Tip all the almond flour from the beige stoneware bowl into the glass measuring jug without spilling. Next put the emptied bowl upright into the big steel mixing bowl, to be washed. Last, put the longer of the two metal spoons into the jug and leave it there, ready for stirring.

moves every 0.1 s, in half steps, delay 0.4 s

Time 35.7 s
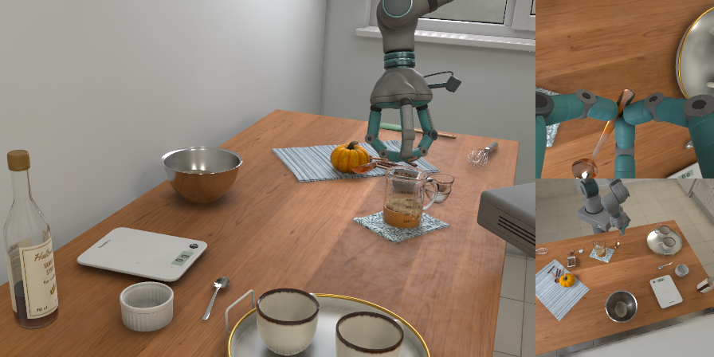C521 R573605552507592461411489456006t500481661i508505661m491505661e662495557

R544480562464514497500
R533490558464514497500
R523498549470514499500
R515506539474512499500
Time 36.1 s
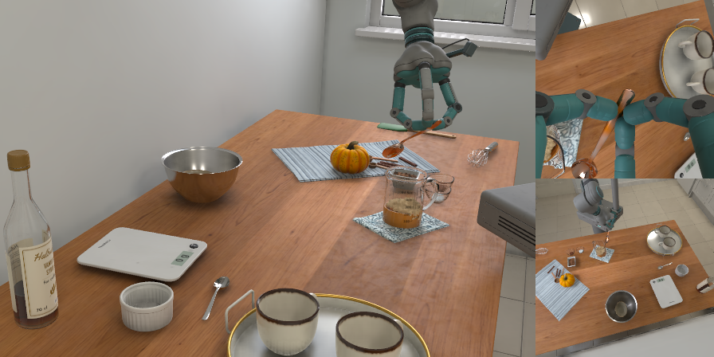C521 R586593565504578438405483472006t500481661i508505661m491505661e667493560

R506508528480508499500
R502508516486506501500
R499504509
hold
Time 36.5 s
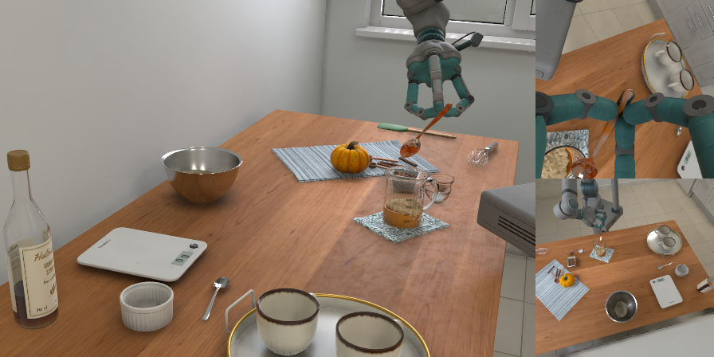C521 R593589576497560420403479488006t500481661i508505661m491505661e662495568

hold
hold
R508512505496502500500
R515530511492502501500
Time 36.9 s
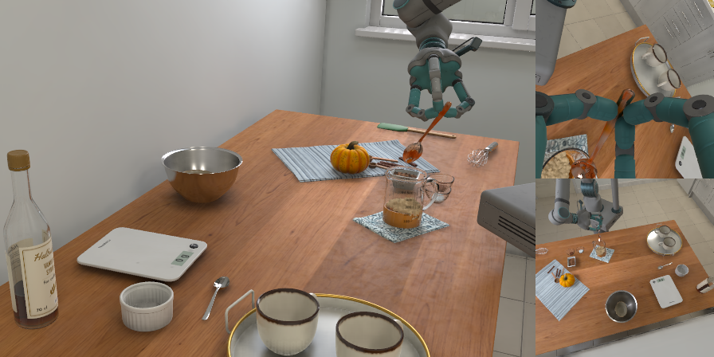C521 R594590581493551414403477495006t500481661i508505660m491505661e658497574

R512548515491502504500
R504560516
R497568514
R492568512500500500500
